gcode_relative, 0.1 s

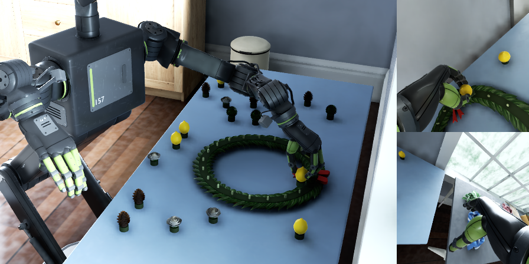R 382 -412 1075, 0 0 -100, 100 0 0, 96, tips 15 -12 123, 21 106 124, 4 106 125, -13 107 122, -28 104 102. L 608 199 875, 0 -1 -100, -98 -21 0, 23, tips 16 -28 124, 25 -66 126, 7 -67 125, -10 -43 56, -22 -42 51. Base. Camera 1235 -1046 1775, -54 68 -50, 78 63 2

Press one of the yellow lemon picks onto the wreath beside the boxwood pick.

T2 G91 G1 X0.2 Y0.4 Z-4.9 A0.0 B0.0 C0.0 S8.7
